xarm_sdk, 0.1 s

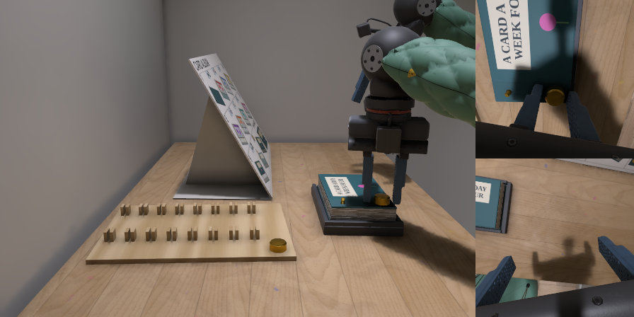R 506 -281 963, 34 -3 -94, 34 -93 15, 110. L 549 -6 861, 0 1 -100, -98 20 0, 33. Base. Camera 732 635 1092, 6 -96 -26, -100 -6 -1
right.set_servo_cartesian([505.5, -281.4, 963.1, 170.9, -17.7, 23.1])
right.set_gripper_position(848)
left.set_servo_cartesian([549.1, -6.0, 860.6, 179.8, 0.3, -101.4])
left.set_gripper_position(253)
base.move(0.0, 0.0, 0.0)

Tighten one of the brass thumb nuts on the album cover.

right.set_servo_cartesian([505.4, -281.4, 963.1, 170.8, -17.7, 23.1])
left.set_servo_cartesian([548.7, -6.1, 860.3, 179.7, 0.3, -101.7])
left.set_gripper_position(0)
